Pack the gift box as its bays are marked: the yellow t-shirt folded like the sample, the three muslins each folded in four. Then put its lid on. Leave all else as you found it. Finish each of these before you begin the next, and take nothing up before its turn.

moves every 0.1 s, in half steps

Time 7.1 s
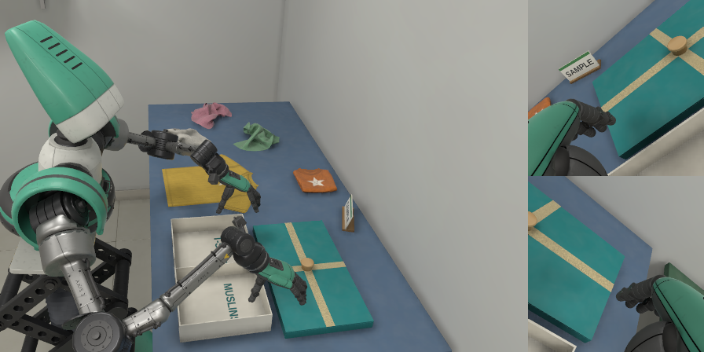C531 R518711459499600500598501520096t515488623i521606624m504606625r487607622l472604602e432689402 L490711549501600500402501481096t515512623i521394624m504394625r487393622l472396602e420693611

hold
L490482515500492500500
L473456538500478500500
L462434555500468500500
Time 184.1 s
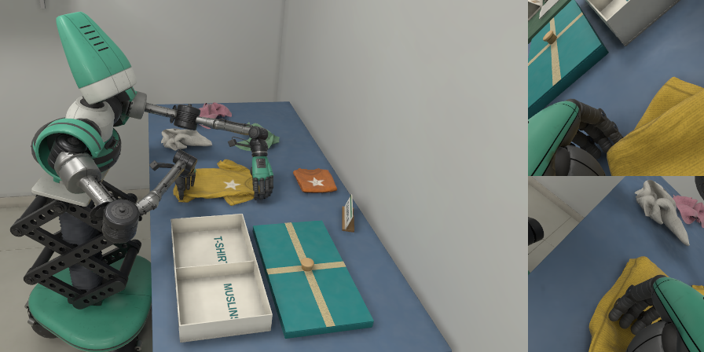C531 R434742612500600501480499598042t515518624i521575625m504575625r488575622l472577609e410701512 L505741619500600501480499598043t514483624i521425625m504426625r487425622l473422610e431699684

Rt500504500i500495500m500496500r500495500l500495500 Lt501496500i500504500m500505500r500505500l500503500
Rt500504500m500496500r500495500l500495500 Lt500496500m500505500r500505500
Rt500504500i500495500m500496500r500495500l500495500 Li500503500m500505500r500506500l500503500
R502504496t500504500i500495500m500496500r500495500l500495500 Lt500496500i500503500m500505500r500506500l500503500
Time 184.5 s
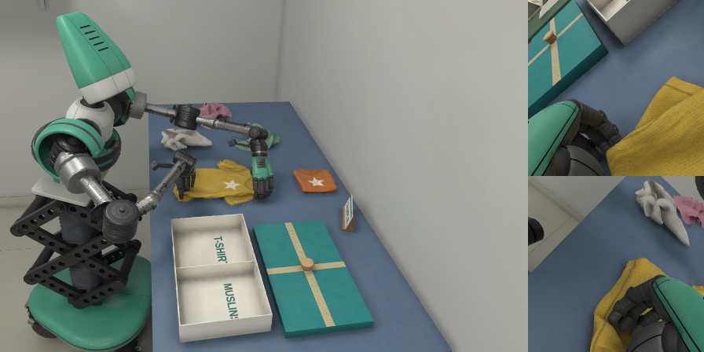C531 R434742612500600501480499598032t515523624i521571625m504570625r488568622l472570609e410701512 L505741619500600501480499598034t514480624i521429625m504432625r487432622l473425610e431699684

Rt500505500m500496500r500495500l500495500 L500508500t501495500i500503500m500505500r500506500l500504500
R501506498t500505500i500495500m500496500r500495500l501494500 Li500503500m500505500r500506500
Rt500505500i500495500m500496500r500495500l501494500 Lt501495500i500503500m500505500r500506500l500504500
Rt500505500m500495500r500495500l500494500 Lt501495500i500503500m500505500r500506500l500505500
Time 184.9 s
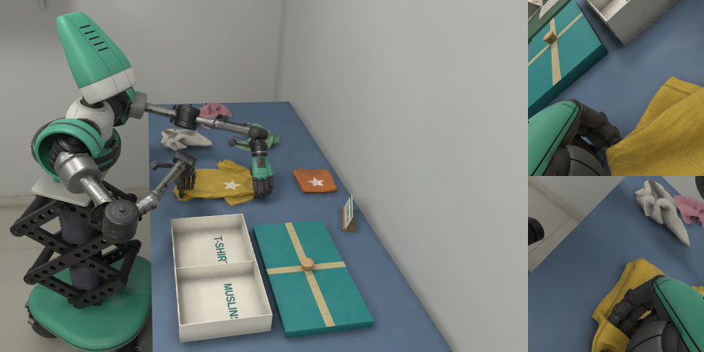C531 R434742612500600500480500598022t515528625i521566625m504565625r488562622l473563609e410701512 L505741619500600501480500598027t514478624i521433625m504438625r487440622l473429610e431699684

Rt500505500i500495500m500495500r500495500l500495500 L500506500t501495500i500503500m500505500r500506500l500505500
Rt500505500i500496500m500495500r500495500l500495500 Lt500495500i500503500m500505500r500506500l500506500
Rt500505500i500496500m500495500r500495500l500494500 L501508498t500494500i500503500m500505500r500506500l500506500
Rt500505500i500496500m500495500r500495500l500494500 Lt500494500i500503500m500505500r500506500l500506500
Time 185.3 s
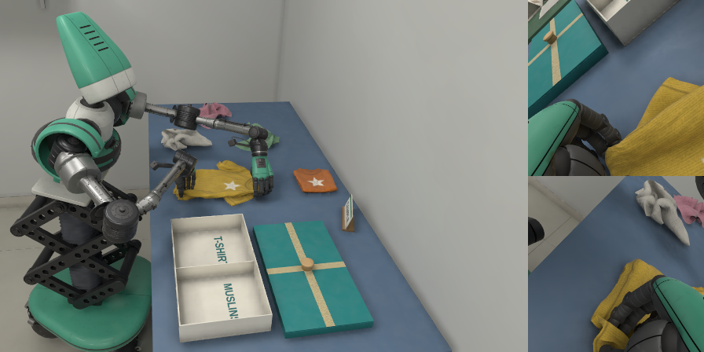C531 R434742612500600500480500598012t515533625i521561625m504559625r488556622l472557609e410701512 L505741619500600500480500598018t514474624i521437625m504445625r487447622l472437610e431699684

Rt500506500i500496500m500495500r500495500l500494500 Lt501494500i500503501m500505500r500506499l500506500
Rt500506500i500496500m500495500r500495500l500494500 Lt501494500i500503501m500505500l500506500
Rt500507499i500495500m500494500r500495500 L500506500t501494500i500505500m500505500l500506499
Rt500509499i500495500m500494499r500495500 Lt501494500i500507500m500505500l500506499
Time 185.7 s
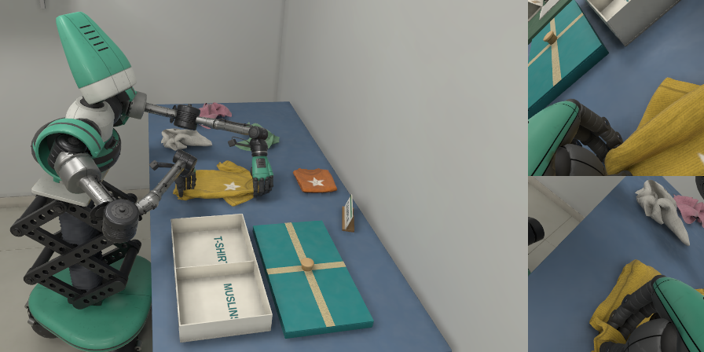C531 R434741612500600500480500598005t515536626i521557626m504555626r487550622l472550610e410701512 L505741619500600500480500598008t514468625i521440626m504451626r487453621l472444610e431699684

Rt500504499i500494500m500493499 L500508500t501493500i500507500l501506500
Ri500499500m500493499 Lt500493500i500506500l501505500
Rt500513496i500494498m501496498 Lt500497499i500507499
R502506496t502530489i499486494m501493496 Li500507498
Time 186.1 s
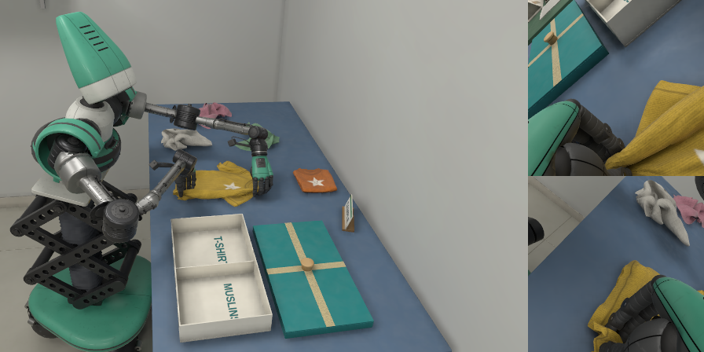C531 R434741612500600500480500598003t515535626i521555626m503552627r487547622l472549610e410701512 L504740619500600500480500598001t514466626i521446626m504452627r487453621l473450609e431699684

Rt505543478i499478490m501489493 Lt502480493i499510496m501505496
R501506498t506546474i498476488m501486492 L502508501t504465485i498516492m501509494
Ri499476488 Lt507454476i497521489m502513492
hold
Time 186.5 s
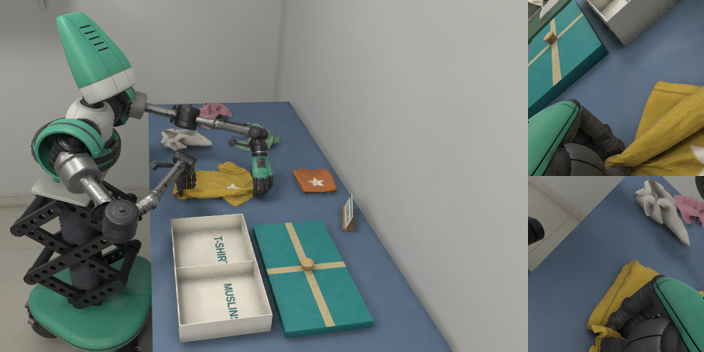C531 R434741612500600500480500598000t517540625i521555626m503552626r487547622l472549610e410701512 L505741619500600500480500598000t515462625i522448626m502452625r487453621l473451609e431699684

Rm502487493 Li497523488m503512493
hold
hold
hold
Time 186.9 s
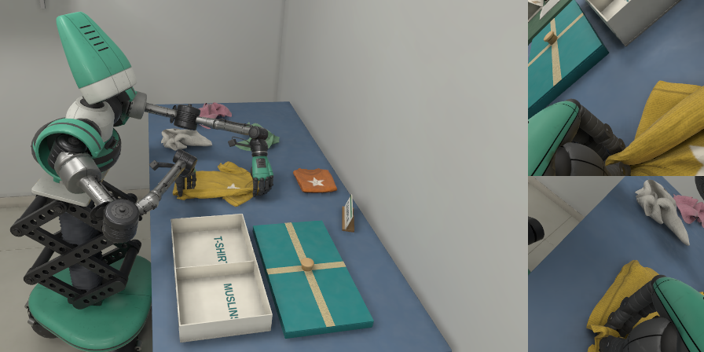C531 R434741612500600500480500598000t518540625i522555626m507553626r487547622l472549610e410701512 L505741619500600500480500598000t515461624i522447626m503452626r487453621l473451609e431699684

hold
hold
hold
L500508500
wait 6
R498500499 L500500500
R497492496 L497494501
R497486496 L496488503
R496482498502500501500 L498482504
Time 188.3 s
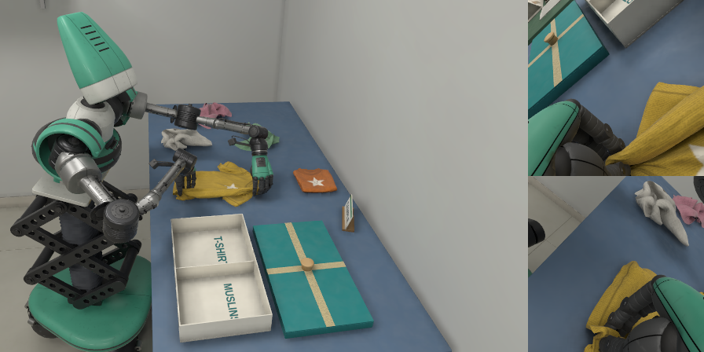C531 R434740611500600500480500598000t518540625i522555626m507553626r487547622l472549610e410701512 L504740620500600500480500598000t515461624i522447626m503452626r487453621l473451609e431699685

R495476502506500501500 L499474506502500501500
R492472502508500502500 L497470510506500501500
R491470504511500501500 L497470510508500502500
R491470504512500502500 L497470510508500502500
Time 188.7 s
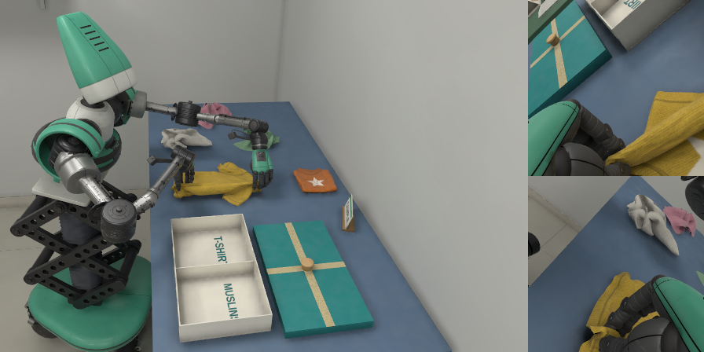C531 R432734612499600506480494598000t518540625i522555626m507553626r487547622l472549610e409700510 L504734622499600504480496598000t515461624i522447626m503452626r487453621l473451609e431696685

R494470503512500504500 L499470511508500502500
R491470504512500504500 L497468514508500502500
R490466510514500503500 L496466520512500502500
R489462517519500503500 L495460527514500503500
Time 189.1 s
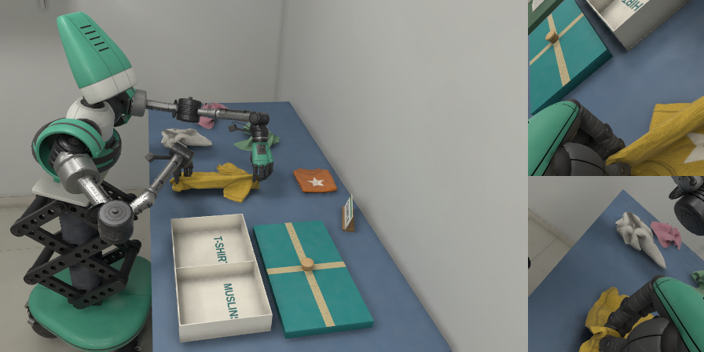C531 R431727614497599515480484597000t518540625i522555626m507553627r487547622l472549610e407700509 L503727625498599511480489597000t515461624i522447626m503452626r487453621l473451609e432692686

R490458522520500504500 L493458530516500504500
R490460524522500505500 L495460531516500504500
R490460524522500505500 L495460531516500504500
R489462521520500504500e496502498 L495462531516500504500
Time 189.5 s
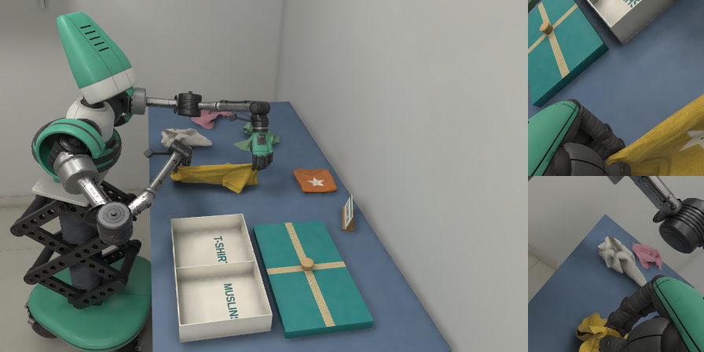C531 R429719619494595530481469593000t518540625i522555626m507553627r487547622l472549610e407701509 L502719632495598522480478596000t515461624i522447626m503452626r487453621l473451609e433686686

R490466522522500505500 L493464530519500503500
R490472522524500506500 L494470528519500503500
R492478523524500506500 L493476526519500503500
R492478523525500504500 L495478527519500503500
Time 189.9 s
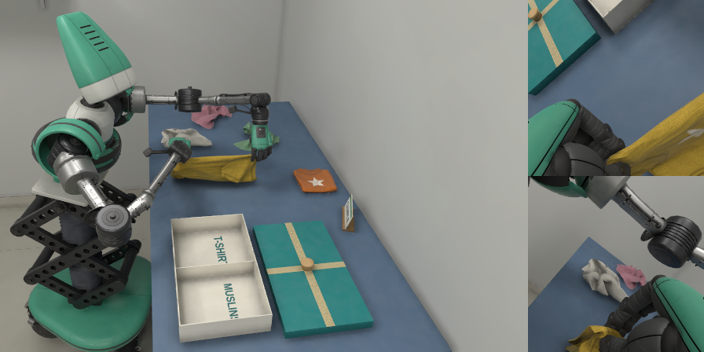C531 R427713624490589545483454587000t518540625i522555626m507553627r487547622l472549610e406703509 L500713638493594534481466592000t515461624i522447626m503452626r487453621l473451609e433681685

R492478523525500504500 L496476529520500504500
R491478525525500504500 L494476528520500506500t506459476i497525487
R491478525525500504500 L495476527518500505500
R493480521524500506500 L496478525516500504500
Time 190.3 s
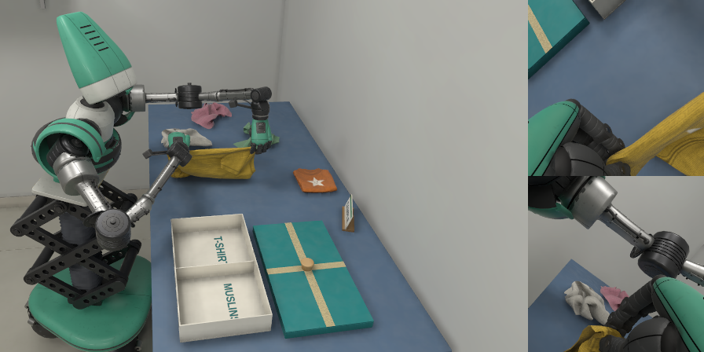C531 R426708630488580559484439578000t518540625i522555626m507553627r487547622l472549610e405708510 L499708644490589545482454587000t515461624i521447626m503452626r487453621l473451609e434677684

R495488513 L498484517512502502500i497526487
R497496505506500501500
hold
hold
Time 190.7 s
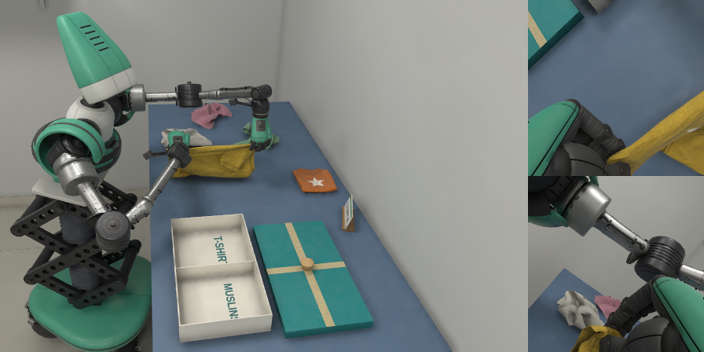C531 R426707631487576563485435575000t518540625i522555626m507553627r487547622l472549610e404711511 L499706646490587549483450585000t515460624i522447626m503452626r487453621l473451609e434675683

hold
hold
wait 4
R498502499 L501502498
R499508493 L501508494498500499500
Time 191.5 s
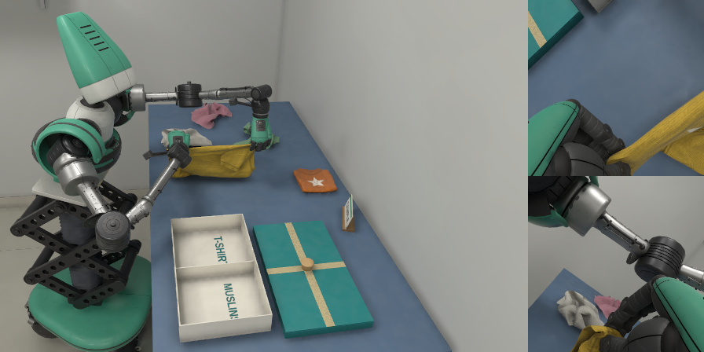C531 R426707631487576563485435575000t518540625i522555626m507553627r487547622l472549610e404711511 L499706646490587549483450585000t515460624i522447626m503452626r487453621l473451609e434675683

R503514486 L500516487496500498500
R503518481 L500522482495500497500
R504518480 L503524481e500506500
R504522480497498501500e485498485 L504524480496500500500
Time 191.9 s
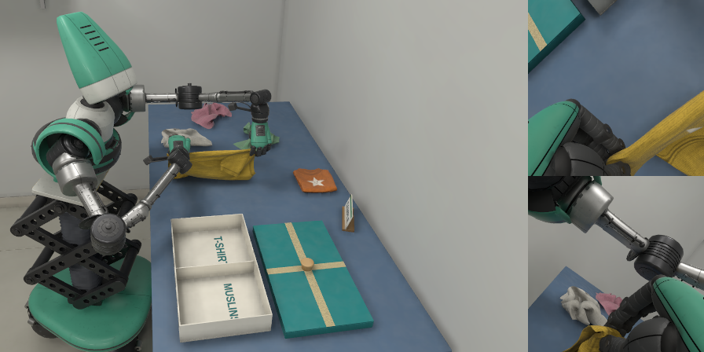C531 R427710627487576563485436575000t518540625i522555626m507553627r487547622l472549610e401712509 L499711642491588547482453586000t515460624i522447626m503452626r487453621l473451609e434677683

R504524480 L503522477496500500500
R502526479498500499500 L503524477
R501526478498500499500 L504526480496500498500
R503526477 L504526480
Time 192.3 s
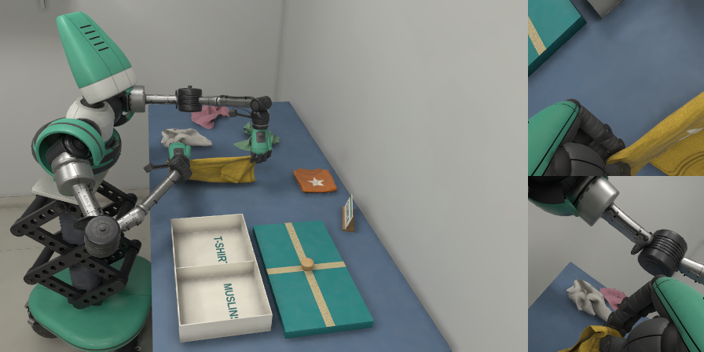C531 R427716623487577562484437576000t518540625i522555626m507553627r487547622l472549610e397712507 L500716638491589544482455587000t515460624i522447626m503452626r487453621l473451609e434679681

R502526479497500501500 L502526479496500498500
R502524479 L502524479
R502524479496500498500 L502524479496500500500
R502524479 L502524479
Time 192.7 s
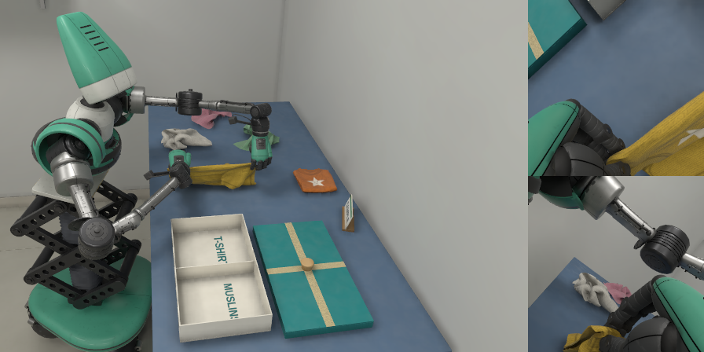C531 R428720619487578561484438577000t518540625i522555626m507553627r487547622l472549610e394712505 L500720634491590543481456588000t515460624i522447626m503452626r487453621l473451609e434681679

R502526479 L504526480496502498500
R502524479497500501500 L504524480496502498500
R501522480496500500500 L501522480
R501520480496500500500 L501520480496500500500
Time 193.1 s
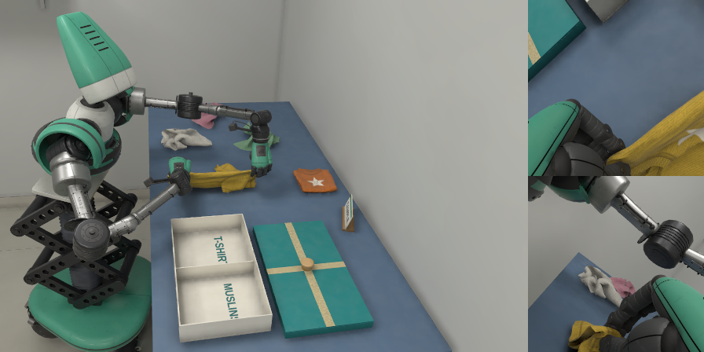C531 R429726614488580559484439578000t518540625i522555626m507553627r487547622l472549610e391712503 L501726629492591540482459589000t515460624i522447626m503452626r487453621l473451609e435683676

R501520480496500500500 L503520481
R501522480496500500500 L502520483496500498500
R501522480496500498500 L503522481496500498500
R501522480496500498500 L503522481496500498500
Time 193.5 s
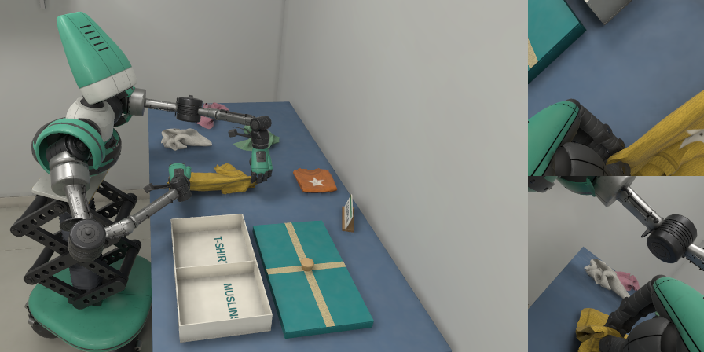C531 R429730610488581557484442579000t518540625i522555626m507553627r487547622l472549610e388712502 L502730625492592538482461590000t515460624i522447626m503452626r487453621l473451609e435686674

R501520480496500500500 L503520481496500500500
R501516480496500500500 L503516481496500500500
R501512480494500499500e494486490 L501514480496500500500
R501512480494500499500e497484489 L502512479495500497500
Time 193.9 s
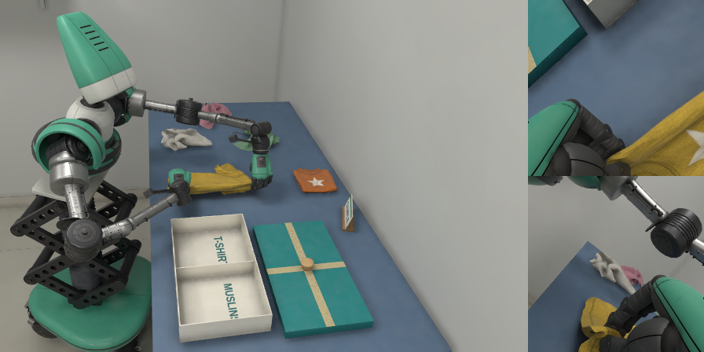C531 R430734606488583554483445582000t518540625i522555626m507553627r487547622l472549610e387710500 L502734621492593535482464591000t515460624i522447626m503452626r487453621l473451609e434687671

R502512479494500499500 L501512480495500497500
R501512480494500499500 L501512480
R502510479492500498500 L502512479496500500500
R501510476492500498500 L501510476494500499500
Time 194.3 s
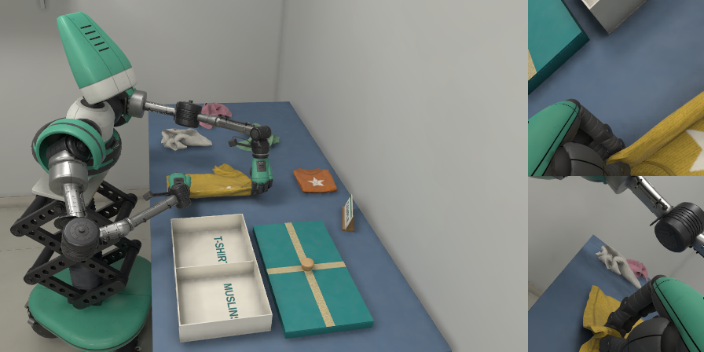C531 R430736602489586550483449584000t518540625i522555626m507553627r487547622l472549610e386708498 L503737616493594532481467593000t515460624i522447626m503452626r487453621l473451609e434688668

R502508474490500497500 L502508474
R502506471490500497500 L503506472495500497500
R502504474492500498500 L503504472
R500502482494500499500 L502504483496500498500
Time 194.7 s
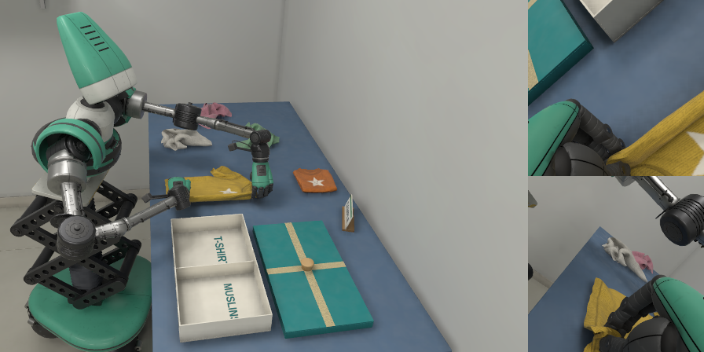C531 R431738596491589545482454587000t518540625i522555626m507553627r487547622l472549610e384705496 L503738611494595529481470593000t515460624i522447626m503452626r487453621l473451609e434689664

hold
hold
R499500502
hold
Rt503542475r500500499 Lt506460477i497525488
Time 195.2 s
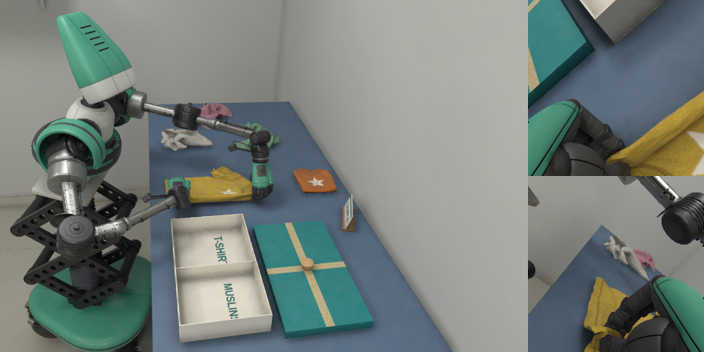C531 R431738596491589544482455587000t518540625i522555626m507553627r487547622l472549610e384705496 L504738611495596529481471594000t515460624i522447626m503452626r487453621l473451609e434689664

R499500497t501530484i498484492m497492494r500505500l499505500 Lt504471485i498516492m502504496r500495501l498495501
R501500494t498505496i499501498m497506498r500513500l499513501 Lt501495496i499498498m500490499r499485501l498486501
R502500492t497486500i500513500m498516500r500516500l500519500 Lt500513500i499486500m500483501r500482501l499482501
R501498494t498482500i500513500m499514500r500517500l500516500 Lt499517501i498484500m500486500r500483500l501482500
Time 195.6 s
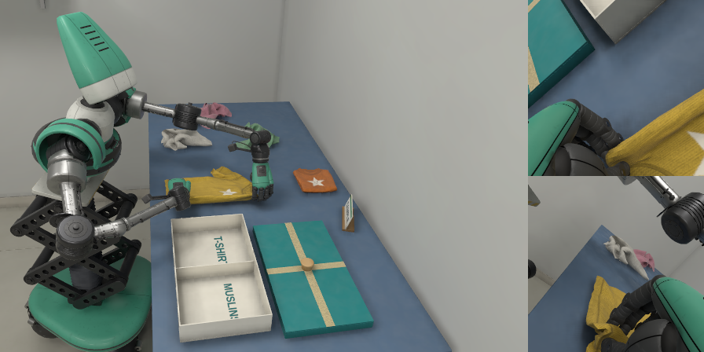C531 R431738595491589544482455587012t516536624i521562626m504563626r487561622l471564610e383705496 L504738611495596529481471594009t516464623i522439626m503440626r487438622l471436610e434689664

R501498494t498481501i500513500m499512500l501508499 L500498500t499519502i498486499m501485500r501491499l501491499
R500496496t500492500i500504500m500504500l501505499 L500496500t499508500i499494499m501493499r501495499l501495499
R500496496t500499500m500501500 Lt500502500i500499500m500496500
Ri500498500m500499500 L498496499t500499500i500501500r500499500
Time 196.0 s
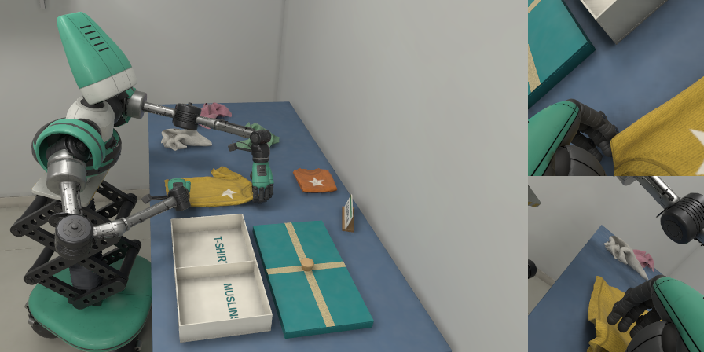C531 R431737594491589544482455587031t515524624i521570626m504570626r487569622l472571609e383704495 L504738611495596529481471594031t515476624i521430625m504431625r488431621l472429609e434689664

R499496497 L498496499
R501496498 L500494500i500501500
hold
R500498500
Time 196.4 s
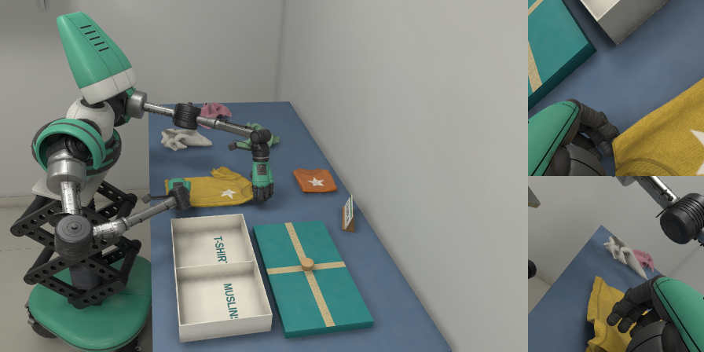C531 R432737594491589544482455587030t515524624i521569626m504569626r487569622l472571609e383704495 L504737611495596529481471594030t515476624i521431625m504431625r488431621l472428609e434688663

hold
hold
R499484497494500499500t500495500i500505500m500505500r500506500l500506500 L496484498497500501500t500506500i500494500m500495500r500494500l500494500
R501470494489500499500t500491500i500509500m500508500r500509500l500509500 L496470495494500499500t500508500i500491500m500492500r500491500l500491500
R502460492486502497500t500492500 L496460495492500498500
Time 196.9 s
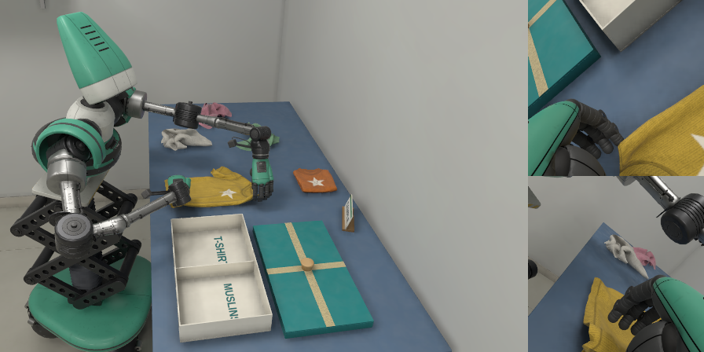C531 R432734593491591541482458589038t515521624i521573626m504573626r487574622l472576609e383702495 L503734610495596527481473594038t515480624i521426625m504426625r488426621l472423609e434688665

R501462494486502497500 L495462497491500500500t500504500
R501460494486500497500 L496462495491500500500
R500462496486500497500 L496464503491500500500e501488523
R497460514482500495500 L491462529489500499500
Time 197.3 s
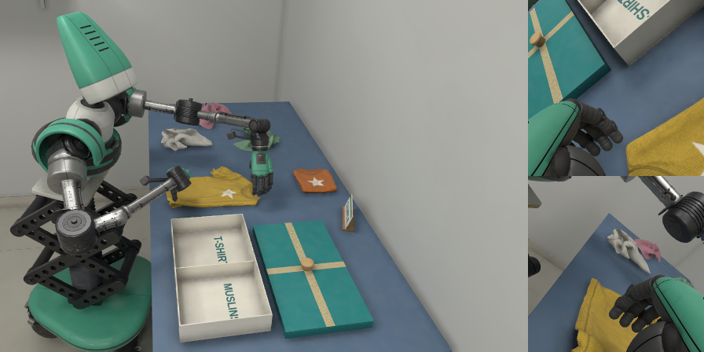C531 R432726591494595530481469593047t515516624i521578626m504577626r487578622l472580609e386699495 L502726610496598520481480596046t515484624i521422625m504423625r488422621l472420609e435686668

R492462532480500496500 L485462562488500498500
R490462544478500495500 L479462582486500497500
R491462547480500496500 L479464586486500497500
R492462545480500496500e566488537 L481462583486500497500
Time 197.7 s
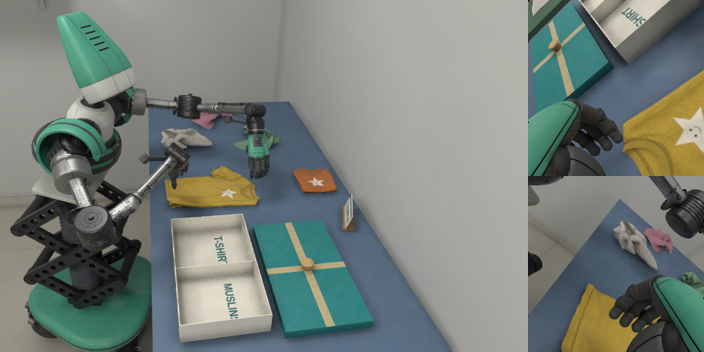C531 R431718599497599516480484597047t515516624i521578626m504577626r487578622l472580609e396699500 L499719625498599511480489597046t515484624i521422625m504423625r488422621l472420609e432689687

R490462544480500496500 L480464580485500499500
R490462544478500495500 L480462580485500499500
R491464543480500496500 L481466578487500500500
R494476528486500497500 L487476550491500500500
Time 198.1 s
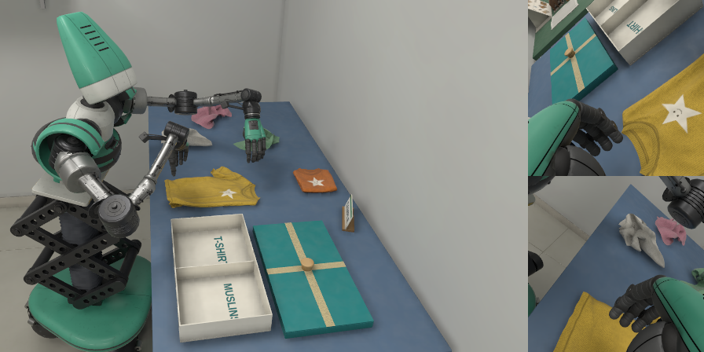C531 R429711607500600501480499598047t515516624i521578626m504577626r487578622l472580609e410695509 L495711640500600500480500598046t515484624i521422625m504423625r488422621l472420609e426692702

L494490520
hold
hold
hold
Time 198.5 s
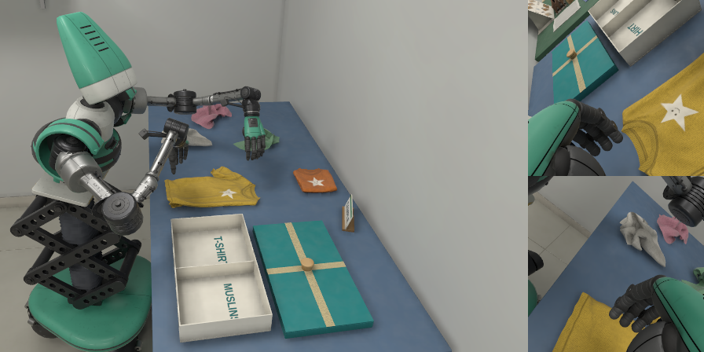C531 R429711607500600499480501598047t515516624i521578626m504577626r487578622l472580609e412694511 L495711641500600500480500598046t515484624i521422625m504423625r488422621l472420609e426692704

R491528520502498501500 L496530498e494508506
R483558536 L494560494500498500500e489522512
R478578545502496501500 L495580493500496500500
R481576544 L495578493501496498500
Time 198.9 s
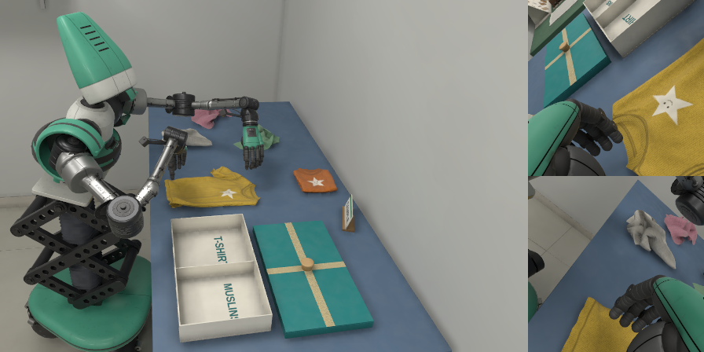C531 R426722614499600500478499598047t515516624i521578626m504577626r487578622l472580609e413699514 L494723640500600500479500598046t515484624i521422625m504423625r488422621l472420609e424695706

R481576544501496498500 L495576493501496498500
R480572542 L493572492
R486554526 L496554495500498500500
R494532511 L496532498
